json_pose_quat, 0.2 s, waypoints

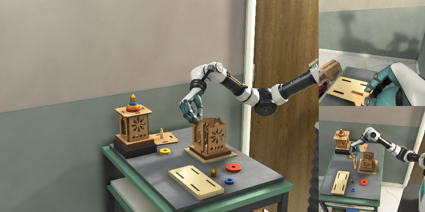R 563 -294 203, -4 66 -75, 99 11 5, 1, tips 15 40 124, 23 56 125, 5 55 125, -10 38 58, -21 39 53. Base. Camera 1238 1063 748, -34 -89 -31, -93 37 -2
{"arm": {"position": [0.563, -0.294, 0.203], "rotation": [0.250, -0.616, -0.703, -0.252], "gripper": 0.001, "thumb": [0.015, 0.040, 0.124], "index": [0.023, 0.056, 0.125], "middle": [0.005, 0.055, 0.125], "ring": [-0.010, 0.038, 0.058], "little": [-0.021, 0.039, 0.053]}, "base": [0.000, 0.000, 0.000]}

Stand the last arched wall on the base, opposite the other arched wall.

{"arm": {"position": [0.533, -0.338, 0.195], "rotation": [0.248, -0.614, -0.705, -0.253], "gripper": 0.000, "thumb": [0.017, 0.061, 0.116], "index": [0.022, 0.047, 0.121], "middle": [0.005, 0.043, 0.120], "little": [-0.020, 0.039, 0.053]}}
